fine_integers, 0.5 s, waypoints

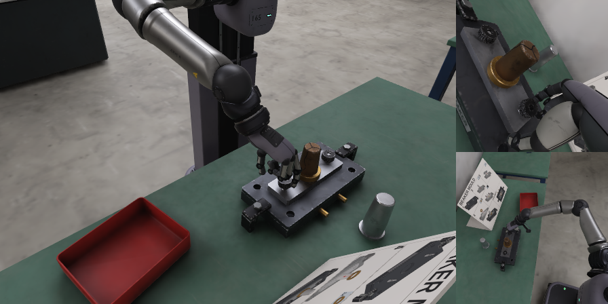R 575 -279 72, 1 0 -100, 89 45 1, 34, tips 13 10 104, 12 76 105, 6 36 62, -8 34 55. Base. Camera 923 -603 515, -66 40 -64, 52 86 1
57528,-27852,7204,16401,26737,98,3382,1264,973,10429,1178,7602,10474,561,3628,6227,-830,3400,5548,0,0,0

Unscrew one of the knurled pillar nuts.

57220,-27685,7087,16403,26769,72,1863,1272,983,10432,1349,6289,10469,559,3629,6176,-831,3398,5483,4,-10,2
